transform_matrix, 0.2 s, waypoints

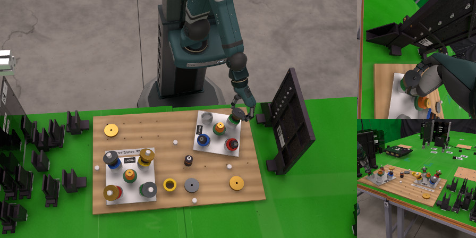R 472 86 97, 11 -26 -96, 83 55 -6, 51, tips 16 14 125, 21 79 126, 4 80 126. Base. Camera 1157 -405 1448, -46 15 -88, 22 97 6
matrix: -0.545 0.831 0.109 0.472 0.792 0.553 -0.260 0.086 -0.276 -0.055 -0.959 0.097; gripper: 0.051; thumb: 0.016 0.014 0.125; index: 0.021 0.079 0.126; middle: 0.004 0.080 0.126
base: 0.000 0.000 0.000

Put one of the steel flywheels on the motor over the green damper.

matrix: -0.544 0.832 0.109 0.472 0.792 0.552 -0.262 0.086 -0.278 -0.056 -0.959 0.098; gripper: 0.056; thumb: 0.016 0.010 0.124; index: 0.022 0.083 0.125; middle: 0.004 0.084 0.126
